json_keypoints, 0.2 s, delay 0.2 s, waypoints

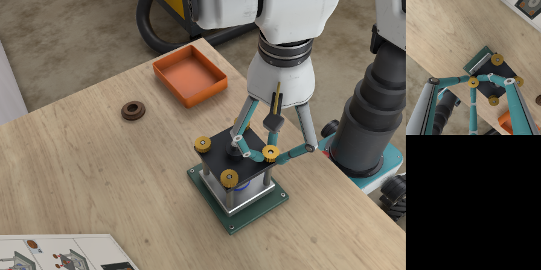R 524 134 128, 0 0 -100, 28 -96 0, 22, tips 0 -17 198, 15 8 199, -15 9 199. Camera 750 373 594, -26 -56 -79, -86 51 -8
{"arm": {"points": [524.2, 134.1, 248.3, 518.2, 154.6, 128.4, 529.8, 114.2, 128.2], "thumb": [0.0, -17.4, 198.5], "index": [15.0, 8.1, 198.9], "middle": [-15.4, 8.8, 198.6]}}

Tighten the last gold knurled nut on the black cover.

{"arm": {"points": [524.0, 133.8, 248.9, 533.8, 143.7, 128.9, 514.9, 124.0, 128.9], "thumb": [0.0, -6.3, 195.3], "index": [-1.7, 1.0, 192.9], "middle": [-1.3, 0.1, 193.6]}}
